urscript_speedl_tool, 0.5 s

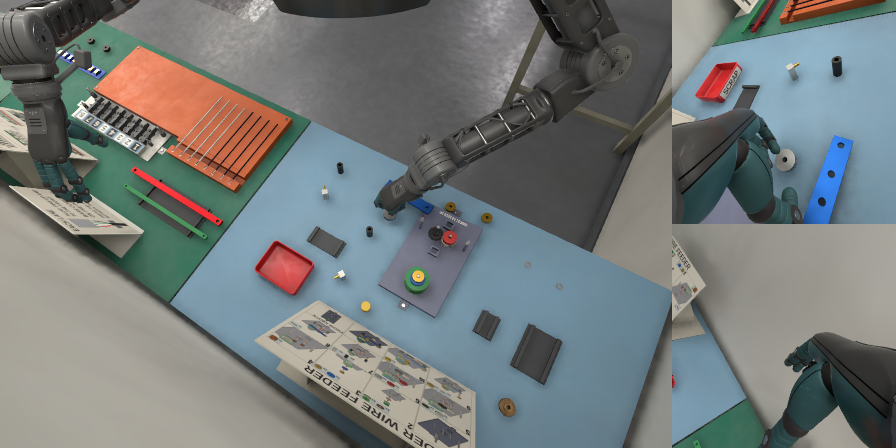R -507 563 379, 0 100 0, -6 0 -100, 96, tips 15 -12 123, 21 106 124, 4 106 125, -13 107 122. L 81 918 461, 24 96 12, 95 -26 18, 29, tips 16 -16 109, 16 -77 108, 6 -43 74, -10 -40 66. Base. Camera 974, -9 91 40, 100 10 0

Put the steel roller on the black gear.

speedl(in_tool([0.000, 0.000, 0.000, 0.00, 0.00, 0.00]), a=5) # right
rq_move(0) # right
set_thumb([0.000, 0.000, 0.000]) # right
set_index([0.000, 0.000, 0.000]) # right
set_middle([0.000, 0.000, 0.000]) # right
set_ring([0.000, 0.000, 0.000]) # right
speedl(in_tool([-0.013, -0.063, 0.041, 0.26, 0.24, 0.53]), a=5) # left
rq_move(200) # left
set_thumb([0.002, -0.014, -0.003]) # left
set_index([0.003, 0.015, -0.005]) # left
set_middle([0.000, 0.000, -0.005]) # left
set_ring([0.000, -0.001, -0.003]) # left
set_base([0.000, 0.000, 0.000])
